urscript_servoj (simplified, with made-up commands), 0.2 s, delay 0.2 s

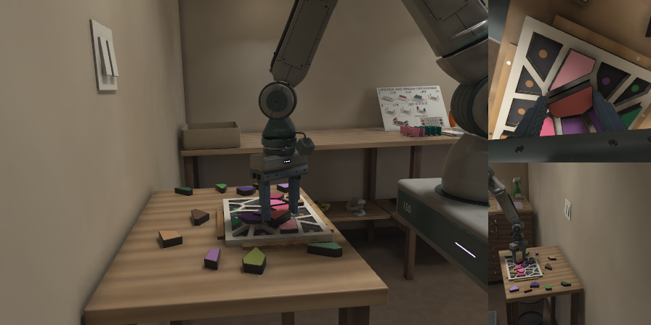R joints 13 26 2 130 -2 23 -132, 428 -74 40, 0 0 -100, 84 54 0, 60. Torso joints 496. Base. Camera 494 641 288, 1 -98 -20, -100 0 -3
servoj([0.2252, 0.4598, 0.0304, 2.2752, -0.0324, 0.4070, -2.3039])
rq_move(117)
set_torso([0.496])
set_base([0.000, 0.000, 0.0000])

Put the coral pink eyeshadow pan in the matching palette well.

servoj([0.2182, 0.4699, 0.0244, 2.2902, -0.0397, 0.3650, -2.2959])
rq_move(134)
set_base([0.000, 0.000, 0.0005])
